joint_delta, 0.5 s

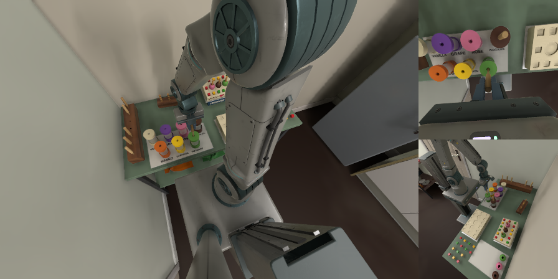R joints -16 3 -1 139 0 39 16, 353 76 194, 0 0 -100, -2 -100 0, 13. Torso joints 540. Base. Camera -16 127 734, 45 -17 -88, -35 -94 0

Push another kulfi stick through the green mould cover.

R500573502529501398497495 B500500500
